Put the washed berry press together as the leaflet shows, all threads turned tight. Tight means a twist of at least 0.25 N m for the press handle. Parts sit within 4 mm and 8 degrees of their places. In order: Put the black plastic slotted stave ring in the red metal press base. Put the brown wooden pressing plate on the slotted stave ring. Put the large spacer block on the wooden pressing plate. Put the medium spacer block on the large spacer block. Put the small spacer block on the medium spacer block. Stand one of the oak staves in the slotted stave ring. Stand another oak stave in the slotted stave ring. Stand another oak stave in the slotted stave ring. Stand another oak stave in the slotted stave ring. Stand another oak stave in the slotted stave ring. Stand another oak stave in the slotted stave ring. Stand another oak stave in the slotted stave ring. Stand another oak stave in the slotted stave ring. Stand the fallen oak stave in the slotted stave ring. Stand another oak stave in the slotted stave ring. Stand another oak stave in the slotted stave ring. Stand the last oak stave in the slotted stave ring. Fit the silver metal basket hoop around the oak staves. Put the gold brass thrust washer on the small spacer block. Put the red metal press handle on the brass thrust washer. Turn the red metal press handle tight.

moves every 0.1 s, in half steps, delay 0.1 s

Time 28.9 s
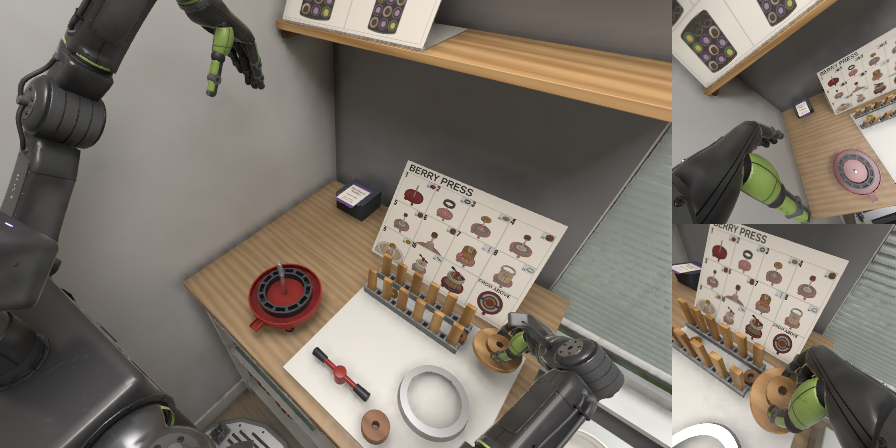C544 R586668333464592514552507585028t515517624i515575625m507545563r490542557l478541551e532637263 L457560402489597479450477416096t515512623i521394624m504394625r487393622l472396602e397558371

R437418551477478502500
R427430553478478500500
R420440554480478499500
R414448553484478499500
R410456552488478500500
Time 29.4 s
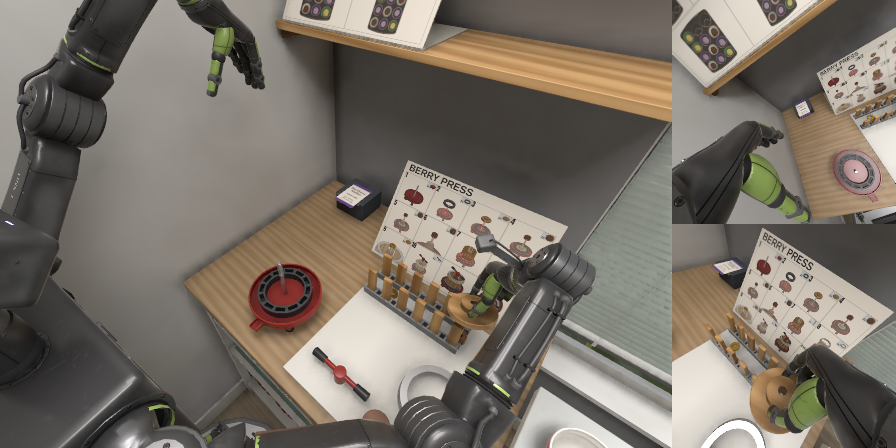C544 R570648345463592488534526590028t515517624i515575625m507545563r490542556l478542551e533625278 L457560402489597479450477416096t515512623i521394624m504394625r487393622l472396602e397558371

R407462552490480498500
R403466549492480499500
R402470545494480499500
R400474543496482499500e490488535
R398478540498484502500e492484525
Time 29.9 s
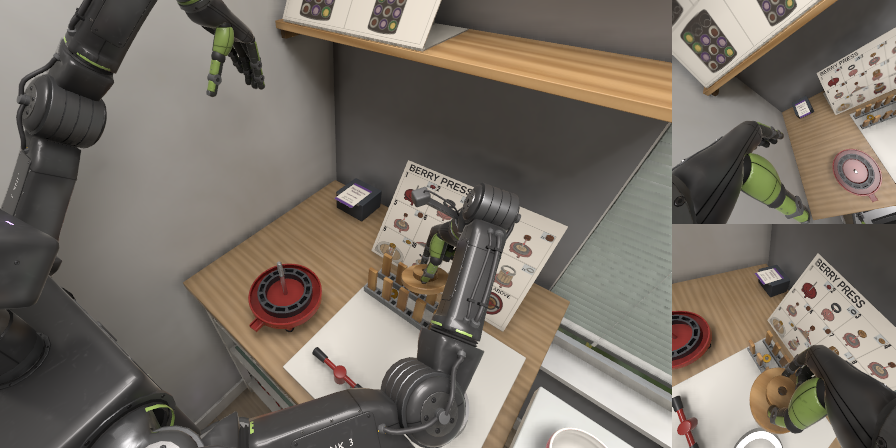C544 R545639359469591472517534593028t515517624i515575625m507545563r490542556l478542551e530623290 L457560402489597479450477416096t515512623i521394624m504394625r487393622l472396602e397558371

R397480538500484502500e492482525
R395484536504484501500e492488523
R394486531506484503500e490496525
R394488529508484503500
R392492527510486504500
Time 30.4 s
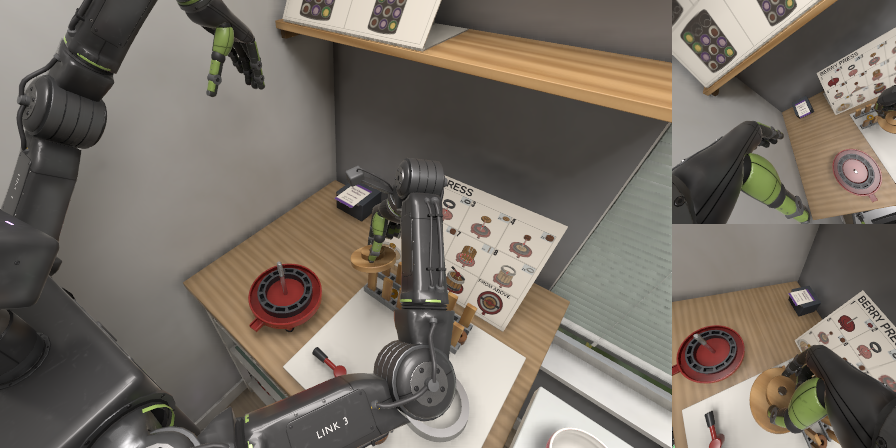C544 R521635368473591469504534594028t515517624i515575625m507545563r490542556l478542551e528620296 L457560402489597479450477416096t515512623i521394624m504394625r487393622l472396602e397558371

R393496523509486506500
R393498521511486508500
R394502517515488508500
R395506513518488511500
R403512509518488513500
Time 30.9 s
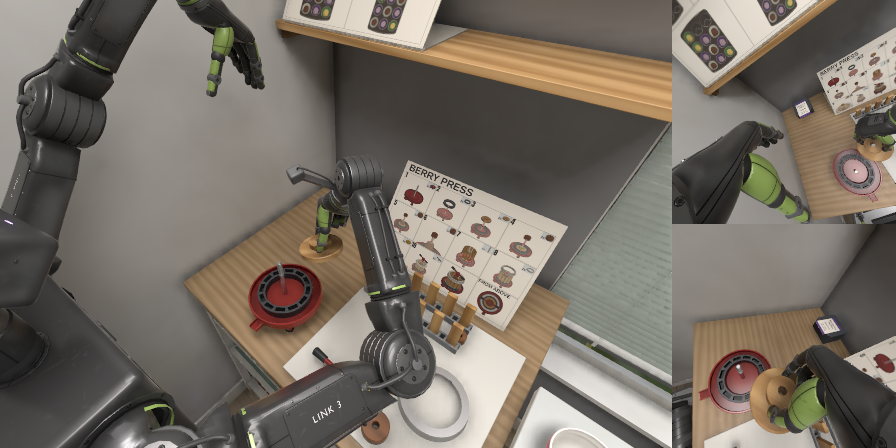C544 R490634376472593474489523597028t515517624i515575625m507545563r490542556l478542551e523625303 L457560402489597479450477416096t515512623i521394624m504394625r487393622l472396602e397558371

R414518506518488513500
R431526503520490513500
R443532501518492513500t500520496r500501500
R466536499513494510500
R484536497509494508500
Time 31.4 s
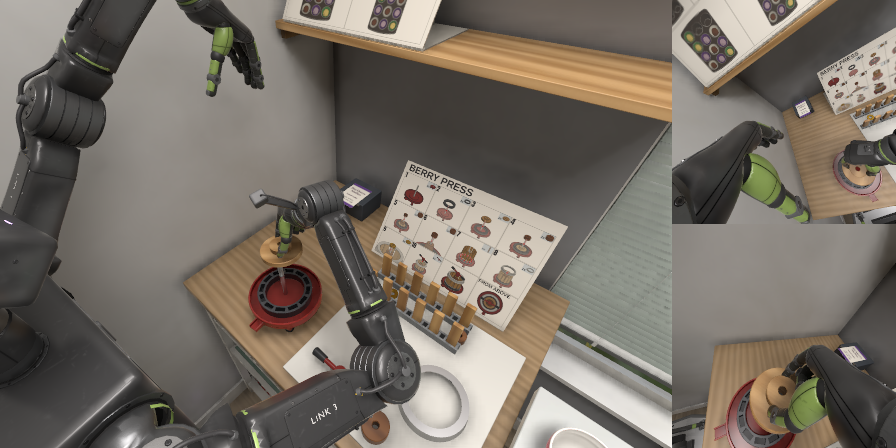C544 R468641378464592487477504597028t515517624i515575625m507545563r490543556l478542551e520637304 L457560402490597479450477416096t515512623i521394624m504394625r487393622l472396602e397558371

R494524499
hold
hold
Rt502519497i503481496
hold
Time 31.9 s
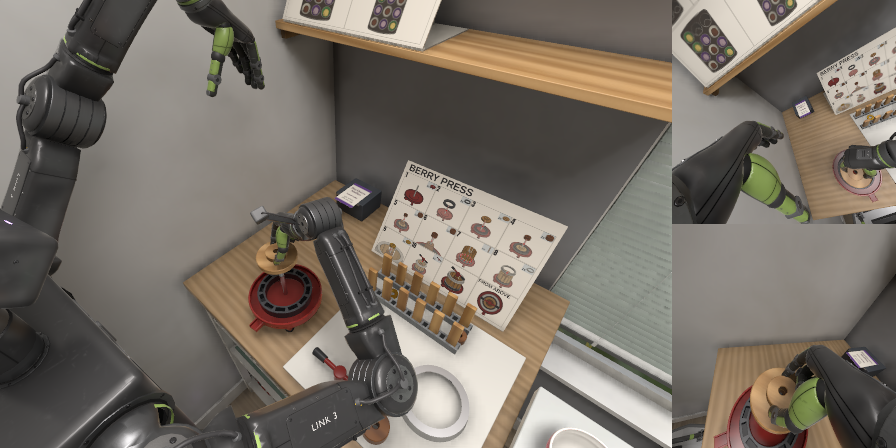C544 R466646378461591490475500597028t514517624i515575625m507545563r490543556l478542551e520642302 L457560402490597479450477416096t515512623i521394624m504394625r487393622l472396602e397558371

hold
R500498498
R501498496
hold
hold
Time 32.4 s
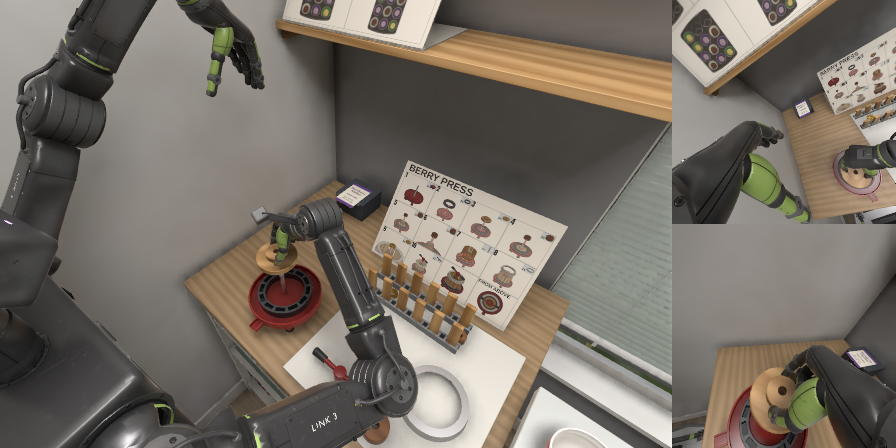C544 R466646378461591490475500597028t514517624i516575625m507545563r490543556l478542551e520642301 L457560402490597479450477416096t515512623i521394624m504394625r487393622l472396602e397558371

R498498500t503520496i501481496
hold
hold
hold
hold
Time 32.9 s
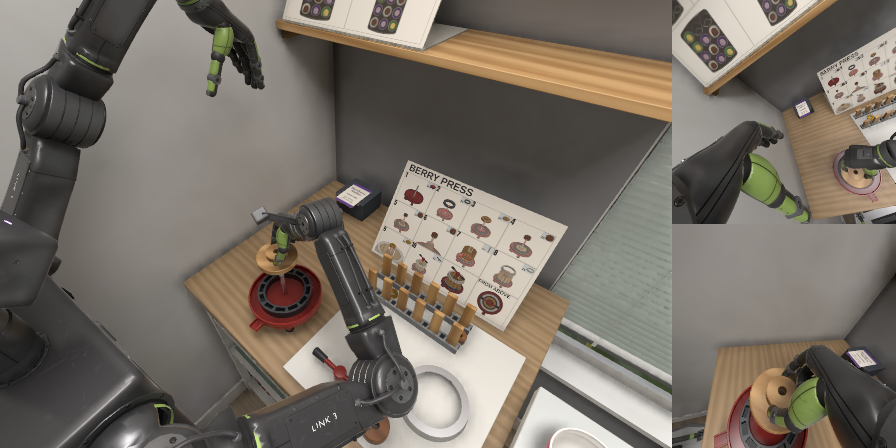C544 R466646378461591490475500597028t516517624i514575625m507545563r490543556l478542551e520642301 L457560402490597479450477416096t515512623i521394624m504394625r487393622l472396602e397558371

hold
R501500496
R503506496
R503512496
R498514498
R498516498
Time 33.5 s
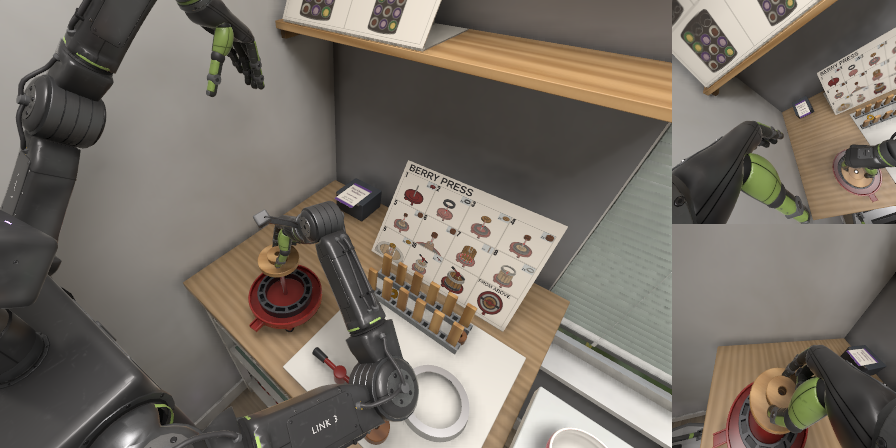C544 R467648378461591490475500597028t516517624i514575625m507545563r490543556l478542551e520643300 L457560402490597479450477416096t515512623i521394624m504394625r487393622l472396602e397558371

R498518498
R498526498
R498536500
R498546500
R498550498
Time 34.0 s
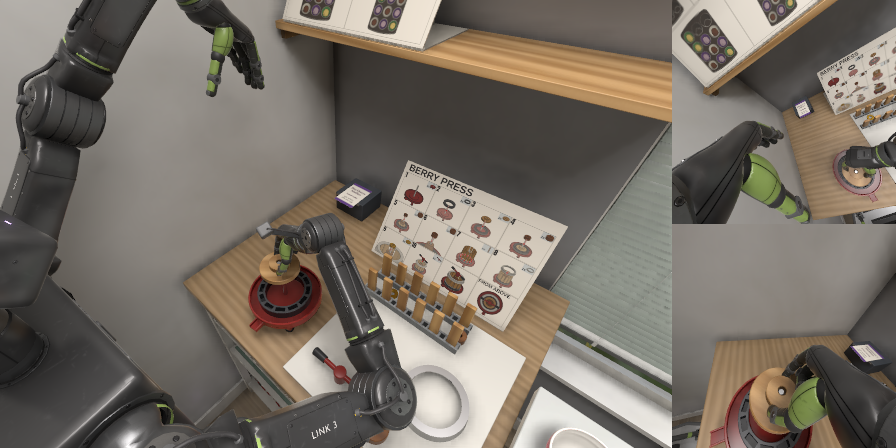C544 R467655378461591490475500597028t516517624i514575625m507545563r490543556l478542551e520647298 L457560402490597479450477416096t515512623i521394624m504394625r487393622l472396602e397558371

R498552498t500520496
R498554498
R498554500
R498550500e496518485
R500544500
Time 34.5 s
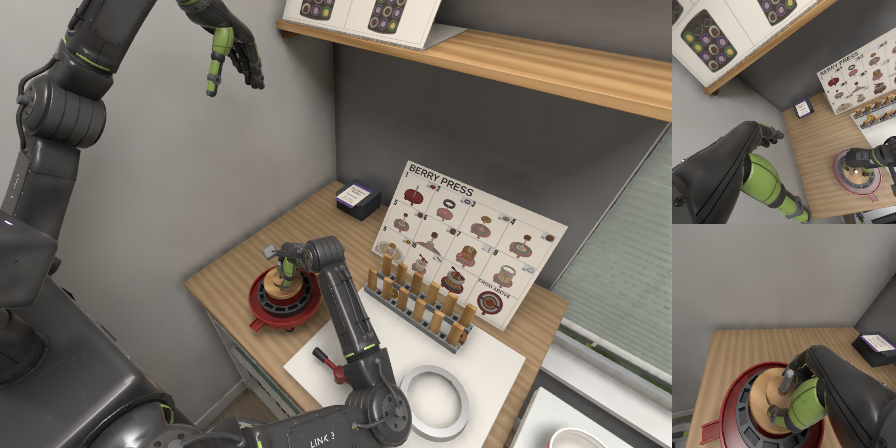C544 R467671377461591490474500597028t515517624i514575625m507545563r490543556l478542551e518654294 L457560402490597479450477416096t515512623i521394624m504394625r487393622l472396602e397558371

R500538498
R498532500
R498528500
R498516500
hold
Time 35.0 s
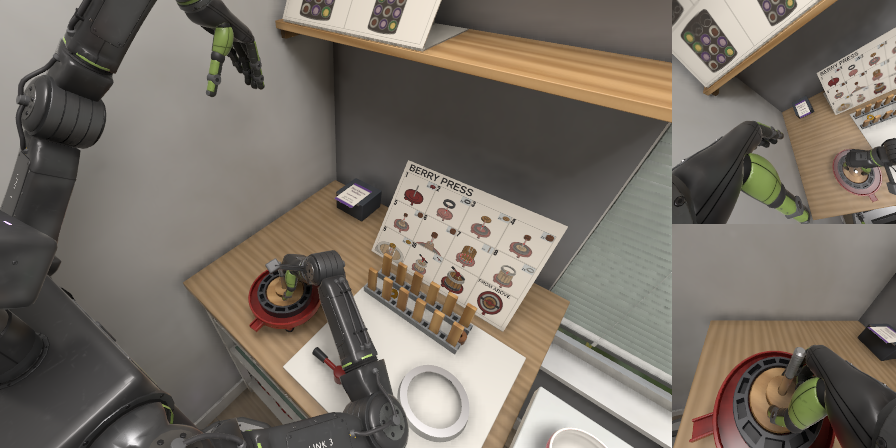C544 R467681377461591490474500597028t515517624i514575625m507545563r490543556l478542551e517658291 L457560402490597479450477416096t515512623i521394624m504394625r487393622l472396602e397558371

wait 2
R498500498
R498498498t499515498i502486498
Rt500505499i501495499
Rt500499500i500501500
Rt500497500i500503500
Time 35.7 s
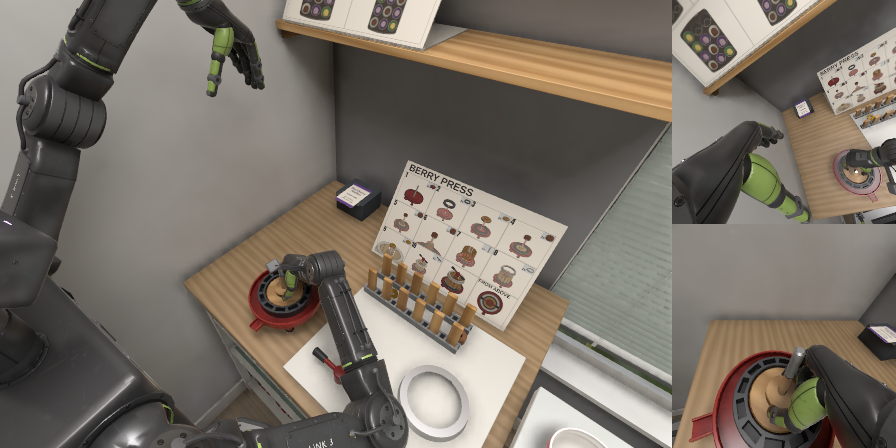C544 R467681377461591490475500597030t516516624i515576625m507545563r490543556l478542551e517658291 L457560402489597479450477416096t515512623i521394624m504394625r487393622l472396602e397558371

Rt500495500i500504500
Rt499490500i500511500m500499505r500498503l500499501
Rt499489500i500508500m500498507r500499503l500498505
Rt499491500m500499507r500498507l500499504
R498494500m500500506r500500504l500499503
R498474500t499499500r500500504l500500502
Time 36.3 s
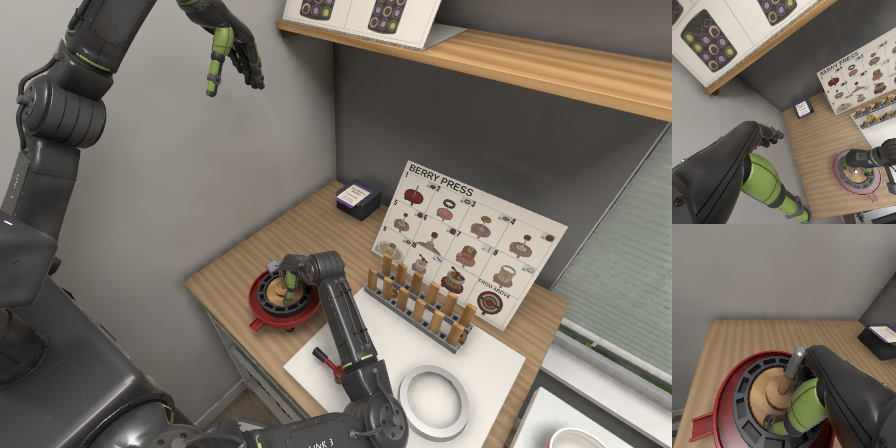C544 R467681377461591490475500597046t515504624i515587625m507543570r490541560l478540555e517658291 L457560402490597479450477416096t515512623i521394624m504394625r487393622l472396602e397558371

R498452500t500504500r500500502
R498434498m500500501r500500502l501500502
R496424497t500504500
R496418499t500502500r500499501l500500502
R498416500r500499501l500500502
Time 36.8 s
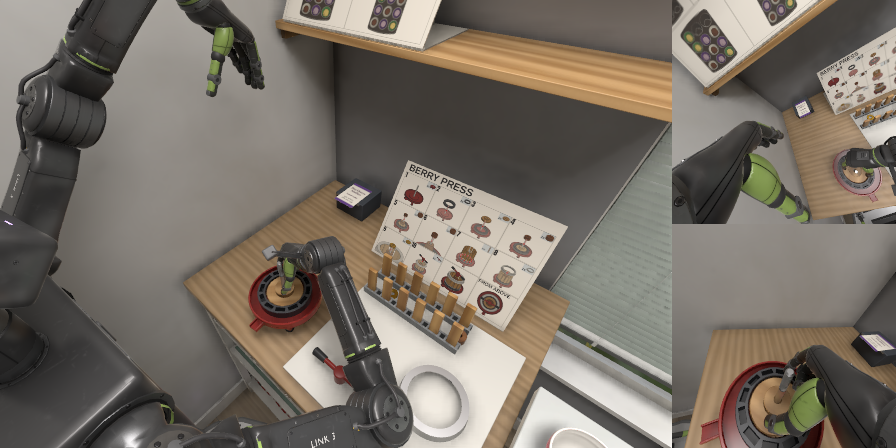C544 R467668377461592490475500597044t515506624i515587625m507543574r490541565l479539558e519653294 L457560402490597479450477416096t515512623i521394624m504394625r487393622l472396602e397558371

R498420498
R498430498
R498458500
hold
R498498498
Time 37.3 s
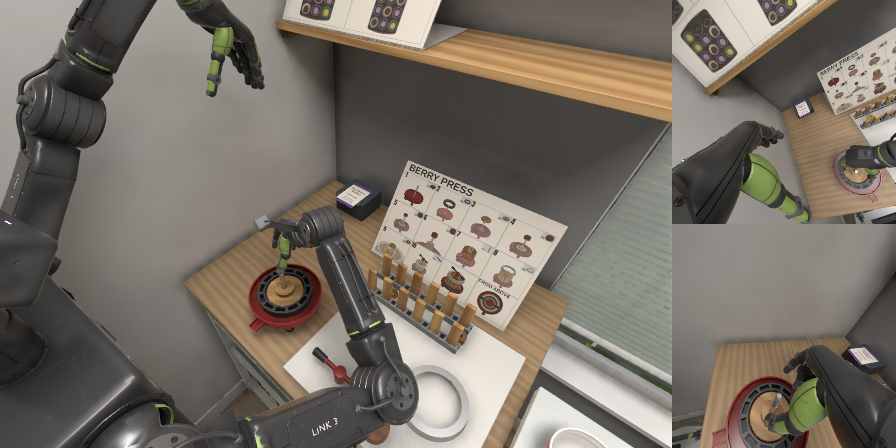C544 R467650377461592490475500597043t515507624i515587625m507543574r490540566l478539560e520644300 L457560402490597479450477416096t515512623i521394624m504394625r487393622l472396602e397558371

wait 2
Rt500498500i501503500m499500504
Rt500492501i504509501m499504521
R498498500t500486500i505514500m498525542
Rt500485498i506512499m500549543
Rt500489498i505509498m500556526
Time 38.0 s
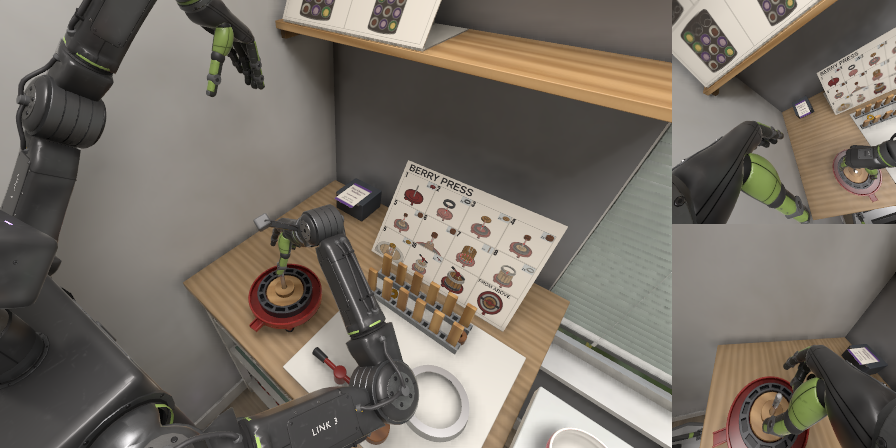C544 R467650377461591490475500597059t515499625i518597626m505549599r490540566l478539560e520644300 L457560402490597479450477416096t515512623i521394624m504394625r487393622l472396602e397558371

Rm502534508
Rm501517500
hold
R498492498498500498500t500505501i500493501m500494499
R497466493493502491500t500509501i500491501m500488500
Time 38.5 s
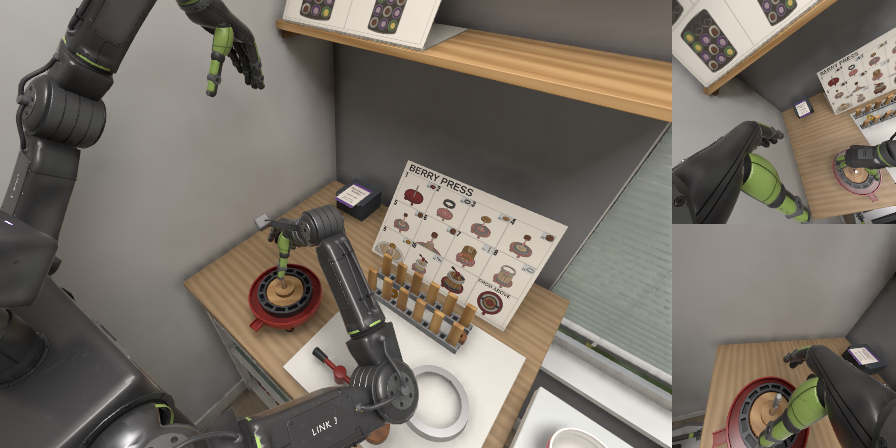C544 R467650377461591490475500597096t515488623i523605624m506605625r490540566l478539560e520644300 L457560402490597479450477416096t515512623i521394624m504394625r487393622l472396602e397558371

R498438488487502482500t500508501
R499424480482502475500t500506500i501495500
R501426470479502470500t500502500i500499500m500499500
R507430459479502470500t500507501i500497501m500497500l500500499e500404524
R515436448477502470500t500502500i500499500m501500500l501500500e508396501
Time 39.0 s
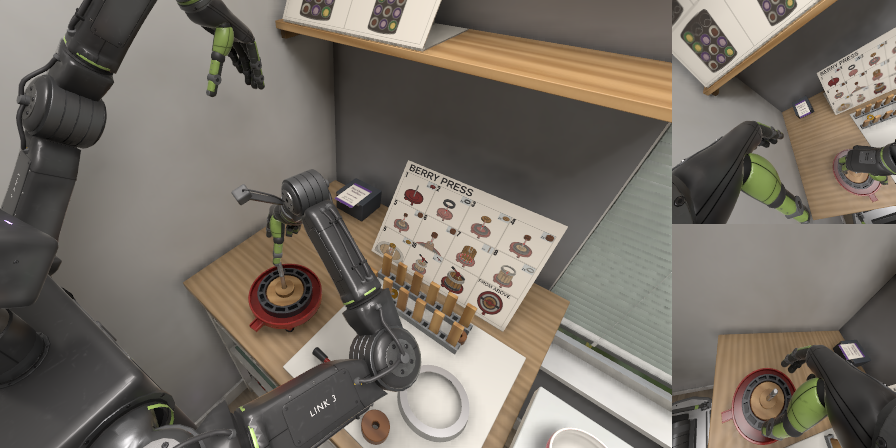C544 R468635373477595478478517596081t515498624i524595625m506593625r490540566l478539560e520628308 L457560402490597479450477416096t515512623i521394624m504394625r487393622l472396602e397558371

R527442433478502472500t500507501i500496500m500497500l501500499e516392474
R535452423480502474500t500511500i500494500m500495499r500500497l500500497e520396453
R542468414481504481500t500499500i500499500m500501500r500500501l500499500e526414429
R549480409486508486500i500502500e528436413
R555498410491510492500l500500502e534476404
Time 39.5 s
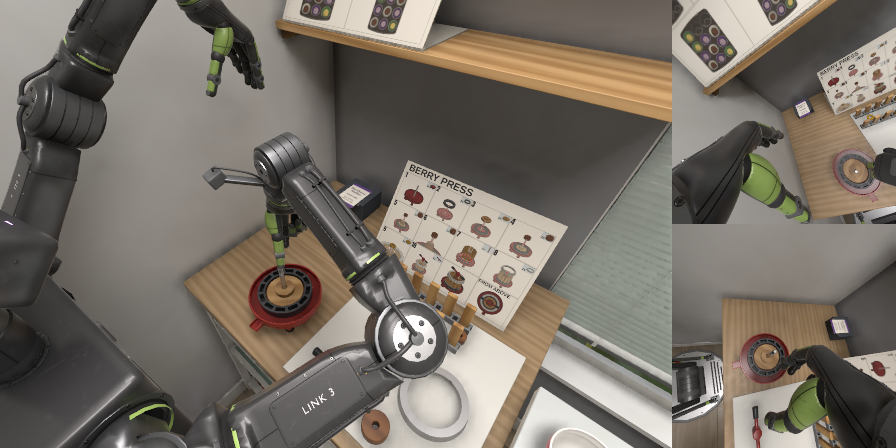C544 R477622354499592460487539591066t515508625i524590626m506589625r490540564l479539558e525601299 L457560402490597479450477417096t515512623i521394624m504394625r487393622l472396602e397558371

R559512412496512497500m500501500e534510402
R560526415502514500500
R560534419506514503500
R559544422507516507500
R559550426511516508500
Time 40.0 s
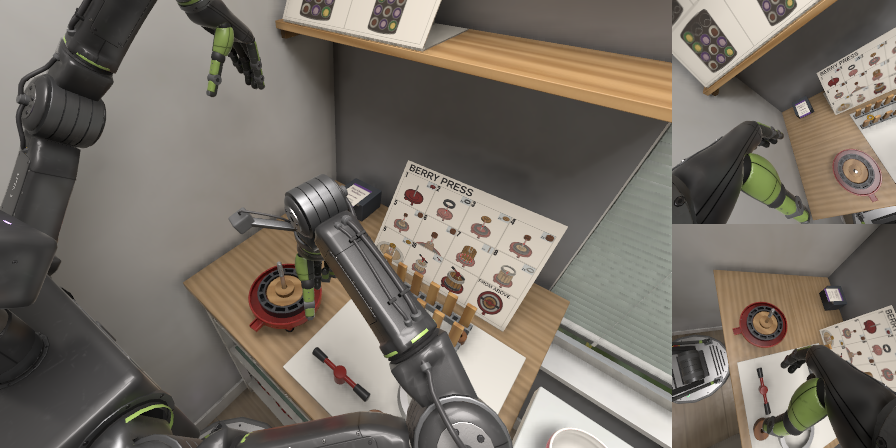C544 R493627331496591460499540591076t515502625i524592626m506592625r490540567l479539560e533603270 L457560402489597479450477416096t515512623i521394624m504394625r487393622l472396602e397558371

R558558432515518508500
R555562434518518511500
R553568438520518513500
R550574441522518514500
R547578449524518514500
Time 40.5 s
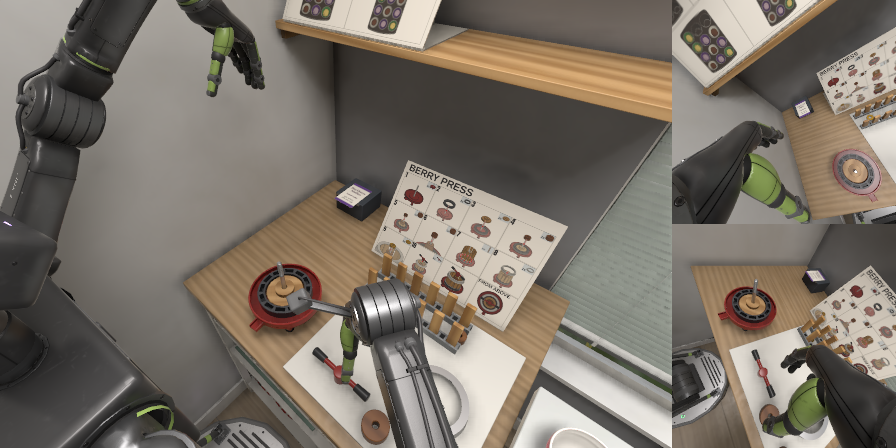C544 R508643313481595475511527596076t515501625i524592626m506593625r490540567l479539560e527614230 L457560402490597479450477416096t515512623i521394624m504394625r487393622l472396602e397558371

R544580454526516512500
R537580461526514512500
R527576470524512512500e453492452
R520570479521512509500e469502469
R512564486517510507500e484502487
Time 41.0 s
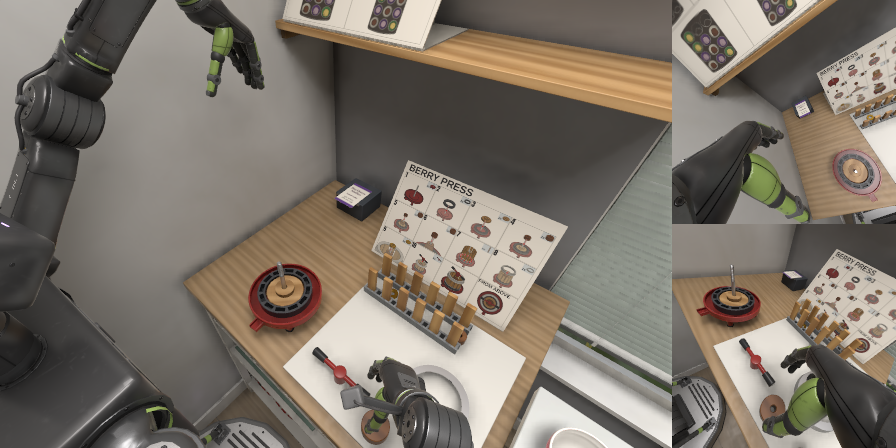C544 R519666302467594501522507597076t515501625i524592626m506593625r490540567l479539560e510612206 L457560402490597479450477416096t515512623i521394624m504394625r487393622l472396602e397558371

R505554493
R499544496504502501500
R496524499
hold
hold
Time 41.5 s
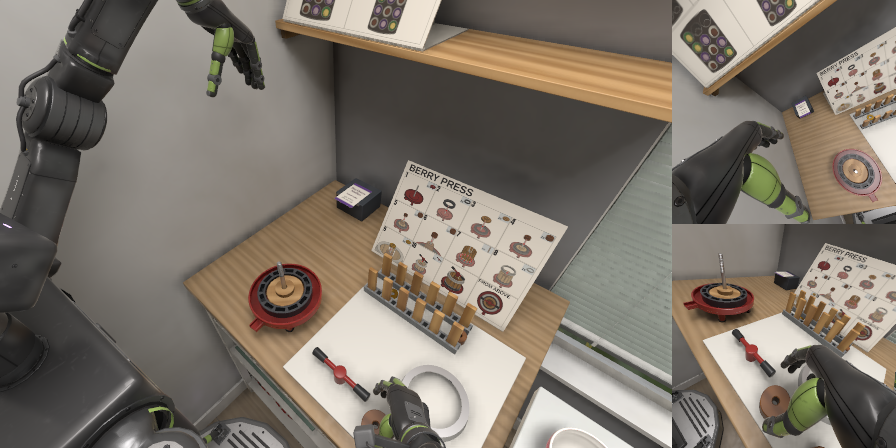C544 R521679300463593510526500596076t515501625i524592626m506593625r490540567l479539560e508612205 L457560402489597479450477416096t515512623i521394624m504394625r487393622l472396602e398558371

hold
hold
hold
R498496502
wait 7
Re503486505
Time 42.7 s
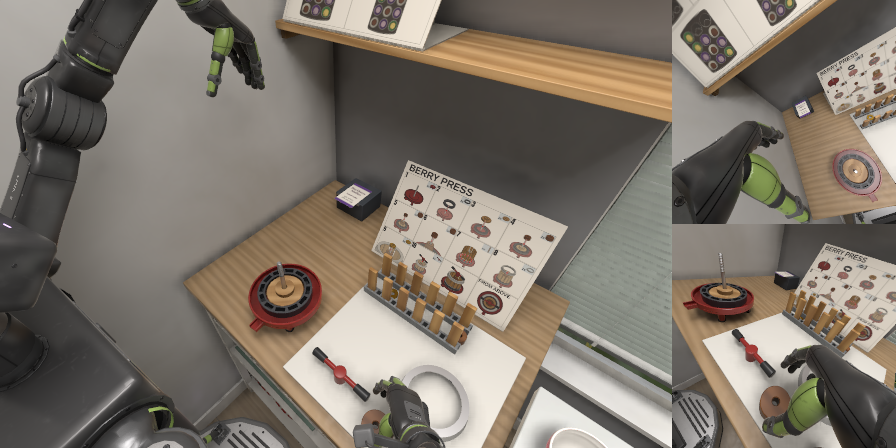C544 R521679301464593510526500596076t515501625i524592626m506593625r490540567l479539560e508612205 L457560402489597479450477416096t515512623i521394624m504394625r487393622l472396602e398558371

R496498501e507478509
Re507474509
Re505476507
Re505476509
Re505476509
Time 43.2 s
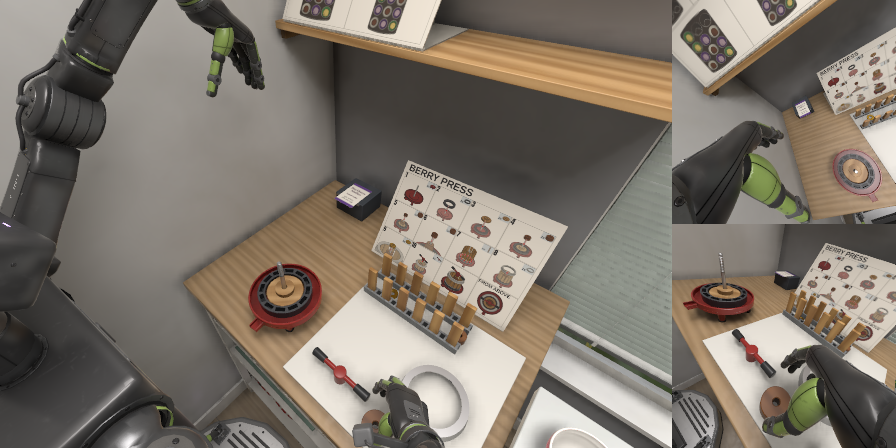C544 R521679301464593510526500596076t515501625i524592626m506593625r490540567l479539560e510607207 L457560402490597479450477416096t515512623i521394624m504394625r487393622l472396602e397558371

Re505476509
Re506476513
Re504476511
Re504478511
Re504480511
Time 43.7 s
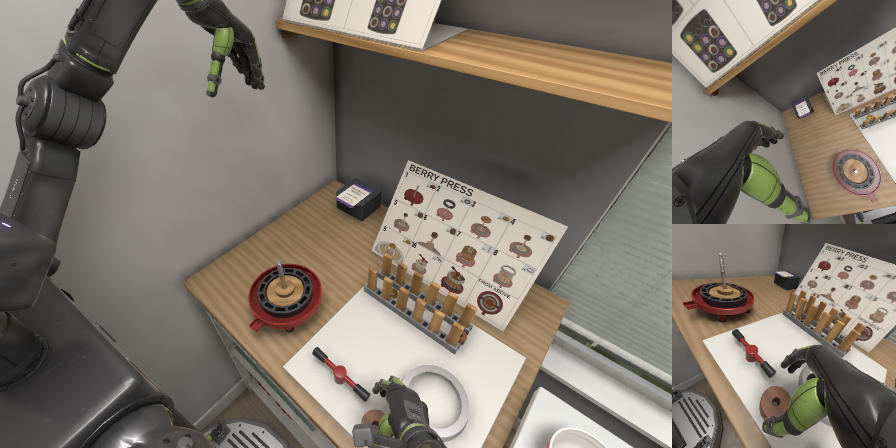C544 R521679301464593510526500597076t515501625i524592626m506593625r490540567l479539560e511600210 L457560402490597479450477416096t515512623i521394624m504394625r487393622l472396602e397558371

hold
hold
hold
hold
R496520497
R494540497
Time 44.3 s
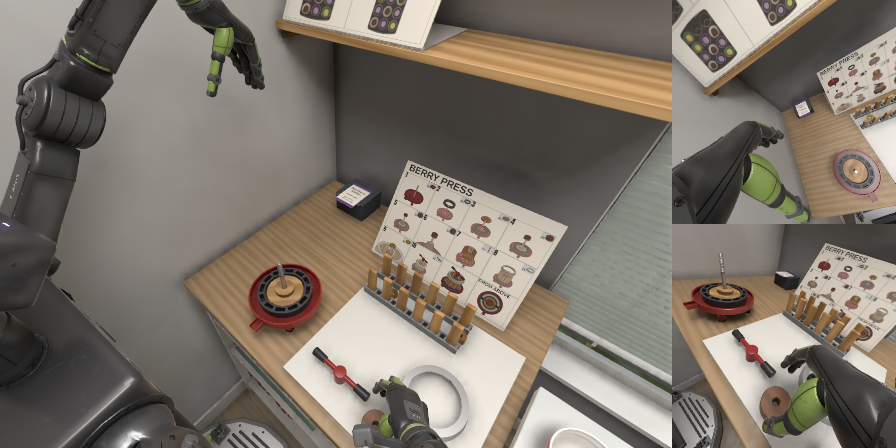C544 R521679301464593510526500596076t515501625i524592626m506593625r490540567l479539560e511597211 L457560402490597479450477416096t515512623i521394624m504394625r487393622l472396602e397558371

R492548499
R496544499
R496536499
R496526499
R496514499
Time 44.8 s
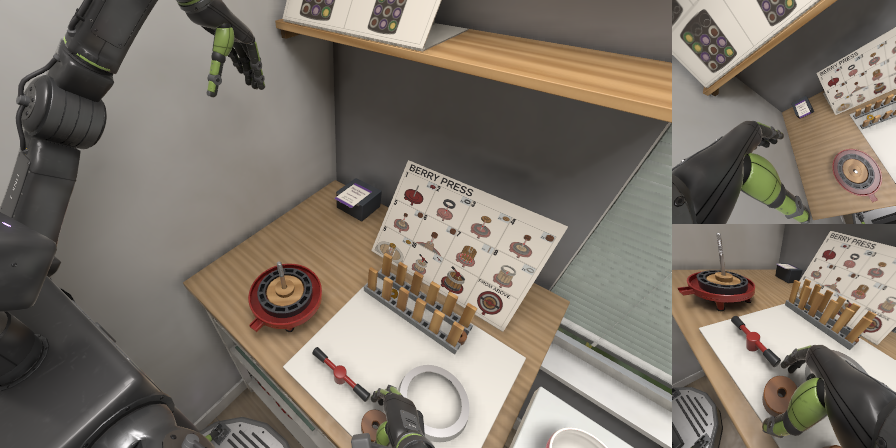C544 R520691300464593510526500597076t515501625i524592626m506593625r490540567l479539560e515603213 L457560402489597479450477416096t515512623i521394624m504394625r487393622l472396602e397558371

hold
hold
Rt500503500i500496500m500495500
hold
Rt500503500i500496500m500495500
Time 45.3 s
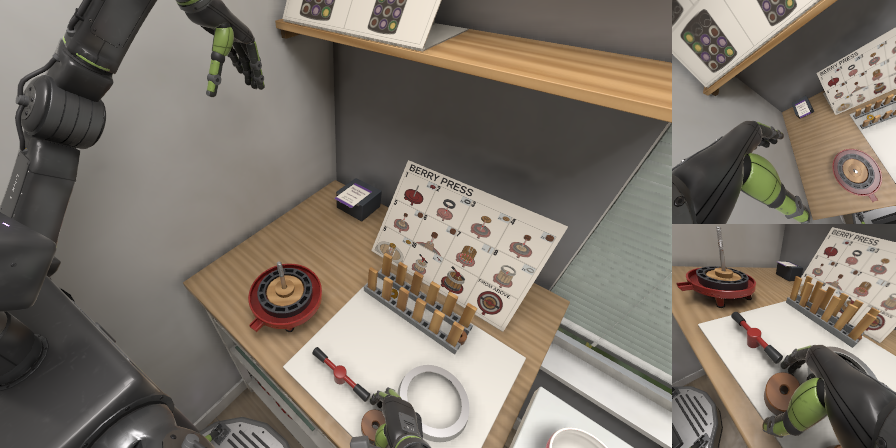C544 R520693300464593510526500596072t515503625i524590626m506590625r490540567l479539560e516604214 L457560402490597479450477416096t515512623i521394624m504394625r487393622l472396602e397558371

Rt500503500i500496500m500495500
Rt500503500i500496500m500495500
Rt500503500i500496500m500495500
Rt500503500i500496500m500495500
Rt500503500i500496500m500495500
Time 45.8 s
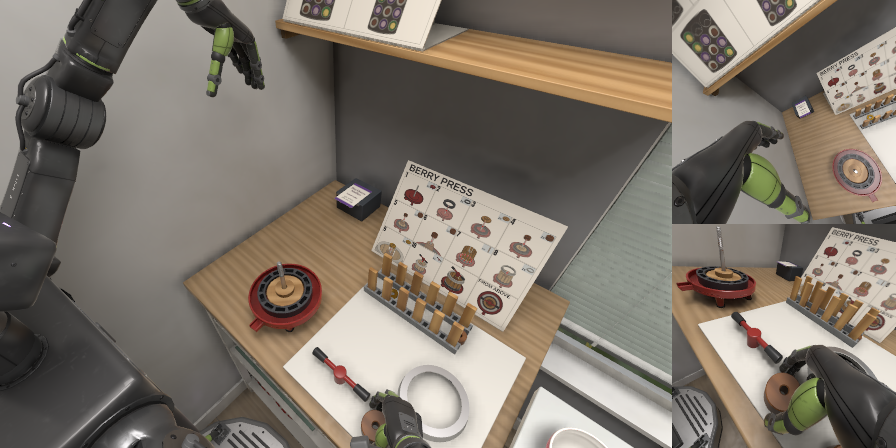C544 R520693300464593510526500596061t515507625i523584626m506582625r490540567l479539560e516604214 L457560402490597479450477416096t515512623i521394624m504394625r487393622l472396602e397558371

Rt500503500i500495500m500495500
Rt500503500i500495500m500495500
Rt500499500i500495500m500501500
Ri500495500m500501500
Ri500495500
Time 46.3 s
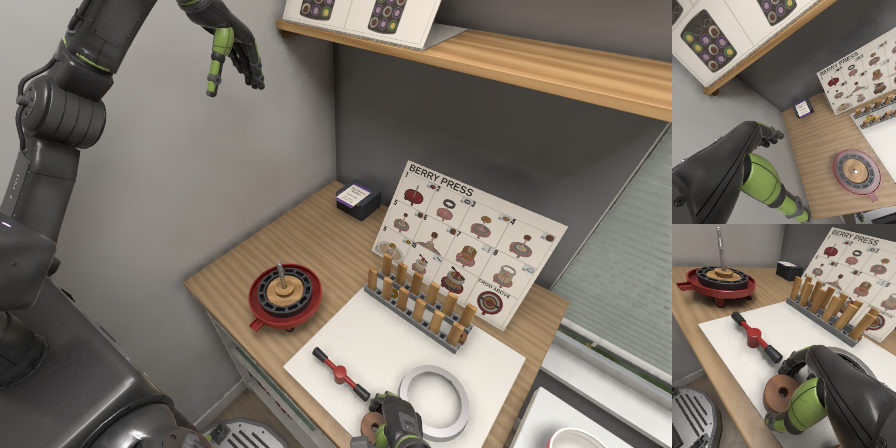C544 R520693300464593510526500596055t515508625i523577626m506579626r490540567l479539560e516604214 L457560402489597479450477416096t515512623i521394624m504394625r487393622l472396602e397558371

Ri500499500m500499500
Rt500508500i500497499m500496499r500500499l500500499
Rt501515499i500495499m500493498r500500497l501500497
Rt501519498i499492498m500492498
Rt501517498r500500497l501501497
Rt501518498i499490498m500490498r500500497
Rl500500498
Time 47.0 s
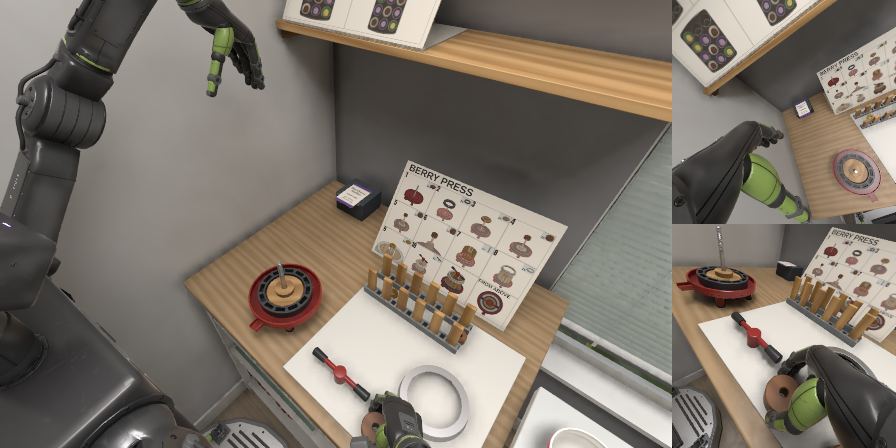C544 R520693300464593510526500596050t515511625i524574625m506578625r490540563l479539557e516604214 L457560402489597479450477416096t515512623i521394624m504394625r487393622l472396602e397558371

Rr500500497l500500498
R498492500l500500498
R498462500t500518498r500500497l500501498
R495430503
R486414522498506498500r499501498l500501498
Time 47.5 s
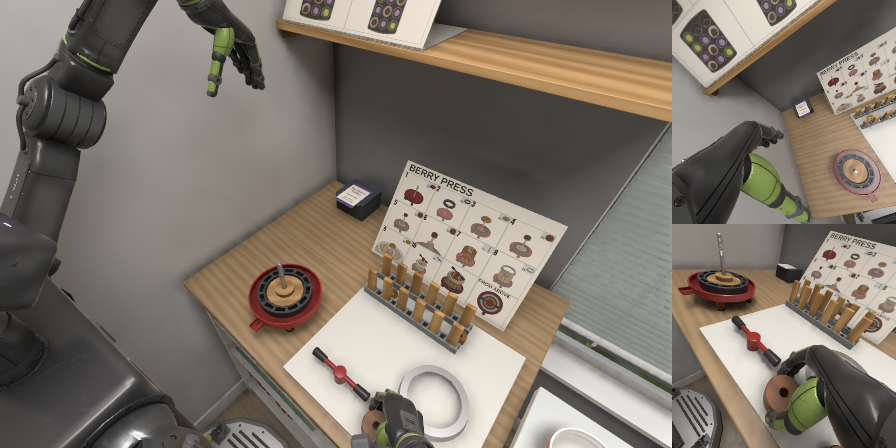C544 R520688300464593510526500596050t515510625i524574625m506577625r491540559l479540553e515603213 L457560402489597479450477416096t515512623i521394624m504394625r487393622l472396602e397558371

R475414543496512497500
R465422563496514499500e507450530
R459432576498514500500t501518498r500501499l500501499
R455444578500512500500e527478549
R456450574502510500500e530500541
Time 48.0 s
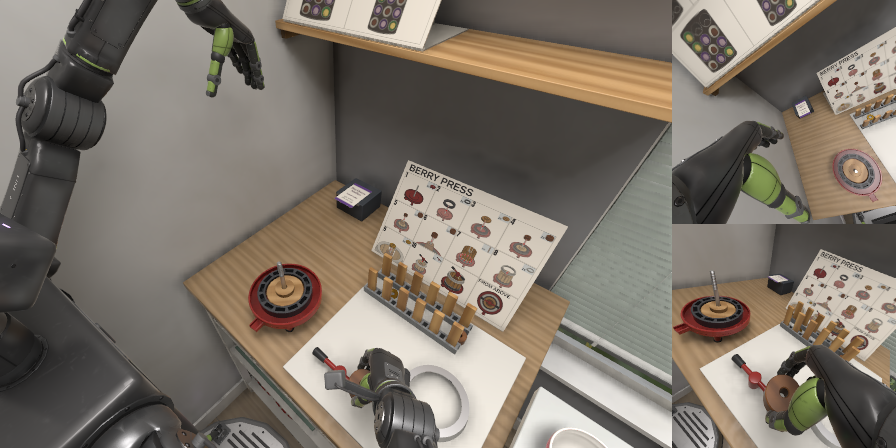C544 R513668315467594510536502593050t515510624i524573625m507577625r490541557l478542551e514590218 L457560402489597479450477416096t515512623i521394624m504394625r487393622l472396602e398558371

R459456568500506500500r500502499e536528538
R464460561500506500500
R466460557
R459458564
R449454575
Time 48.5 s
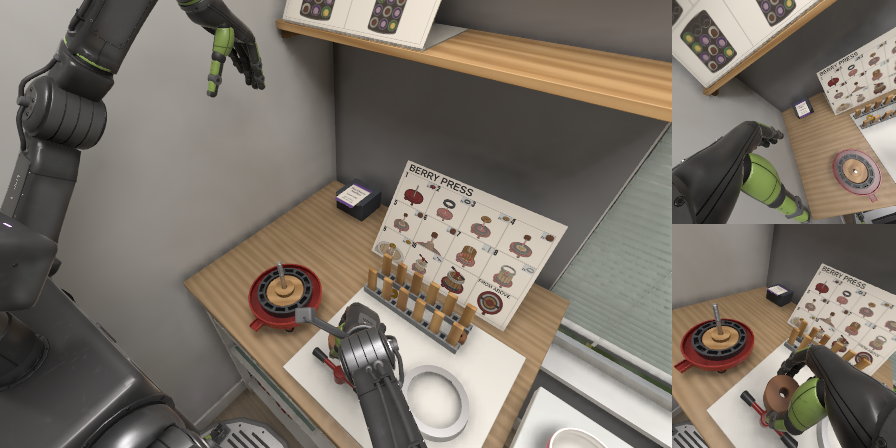C544 R503657332467594511540503591050t515510624i524573625m507577625r490543556l478542551e522589231 L457560402489597479450477416096t515512623i521394624m504394625r487393622l472396602e397558371

R442452582
R440450583500498500500
R440452583502496500500e485454595
R440452581502494500500e498488585
R437456577502490500500e509512581
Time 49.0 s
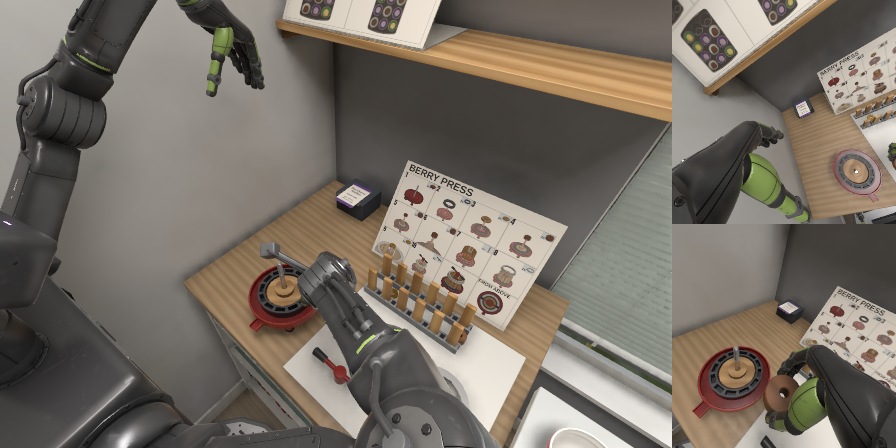C544 R488646355467594511538503592050t515510624i524573625m507577625r490543556l478542551e519570258 L457560402490597479450477416096t515512623i521394624m504394625r487393622l472396602e397558371

R435458577504484501500e511522581
R436466573504480503500e503520580
R436478567504478503500e493512578
R445500554504476503500e495518568
R457524538506474503500e509542556
